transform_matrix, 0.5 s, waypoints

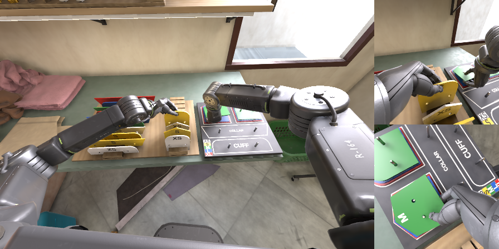R 635 -80 49, 71 19 -68, -57 -41 -71, 4, tips 13 30 104, 18 48 106, 4 44 105, -12 42 103, -24 45 93. L 541 86 142, 9 -65 -75, -99 -14 0, 0, tips 12 -35 105, 19 -45 105, 5 -45 105, -8 -34 51, -17 -33 46. Base. Head 4 51. Camera 129 6 583, 63 5 -78, 8 -100 0
right matrix: 0.412 -0.573 0.709 0.635 -0.892 -0.412 0.186 -0.080 0.186 -0.709 -0.681 0.049; gripper: 0.004; thumb: 0.013 0.030 0.104; index: 0.018 0.048 0.106; middle: 0.004 0.044 0.105; ring: -0.012 0.042 0.103; little: -0.024 0.045 0.093
left matrix: 0.102 -0.990 0.093 0.541 -0.745 -0.138 -0.653 0.086 0.659 -0.003 -0.752 0.142; gripper: 0.000; thumb: 0.012 -0.035 0.105; index: 0.019 -0.045 0.105; middle: 0.005 -0.045 0.105; ring: -0.008 -0.034 0.051; little: -0.017 -0.033 0.046
base: 0.000 0.000 0.000
head: 0.076 0.890

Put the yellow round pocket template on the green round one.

right matrix: 0.419 -0.596 0.685 0.619 -0.891 -0.415 0.183 -0.075 0.175 -0.687 -0.705 0.049; gripper: 0.015; thumb: 0.012 0.026 0.104; index: 0.018 0.054 0.105; middle: 0.004 0.051 0.105; ring: -0.011 0.053 0.103; little: -0.023 0.055 0.092
left matrix: 0.074 -0.994 0.079 0.560 -0.634 -0.108 -0.766 0.109 0.770 0.006 -0.638 0.215; thumb: 0.019 -0.072 0.080; index: 0.016 -0.028 0.096; middle: 0.004 -0.027 0.094; ring: -0.008 -0.034 0.048; little: -0.017 -0.033 0.045
head: 0.078 0.890
